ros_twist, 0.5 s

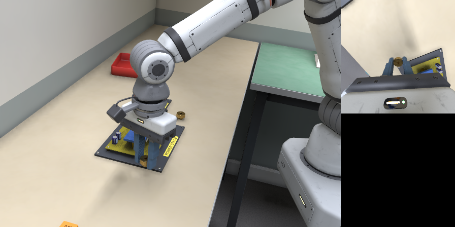R 585 166 59, -1 0 -100, 76 -65 -1, 24. Base. Camera 620 831 540, -10 -87 -48, -99 6 9

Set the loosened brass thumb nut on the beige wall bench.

twist: {linear: {x: -0.002, y: 0.007, z: -0.083}, angular: {x: -0.01, y: 0.00, z: -0.63}}
gripper: {position: 0.000}
cmd_vel: {linear: {x: 0.000, y: 0.000}, angular: {z: 0.000}}
